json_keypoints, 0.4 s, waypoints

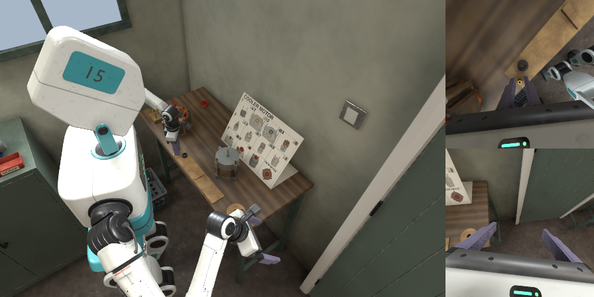R 490 -297 1022, 61 3 -79, 4 -100 0, 128. L 282 378 810, 0 0 -100, -35 -94 0, 24. Camera 243 -632 1891, 19 65 -73, 96 -28 0
{"right": {"points": [416.7, -299.8, 1116.8, 486.3, -222.8, 1021.4, 492.9, -370.7, 1021.7]}, "left": {"points": [282.1, 378.3, 930.1, 274.6, 357.5, 810.1, 290.2, 398.7, 810.1]}}

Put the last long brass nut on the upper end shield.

{"right": {"points": [416.8, -300.0, 1116.6, 486.4, -223.0, 1021.2, 493.0, -370.9, 1021.5]}, "left": {"points": [281.7, 378.7, 927.9, 278.6, 369.1, 807.9, 285.7, 387.9, 807.9]}}
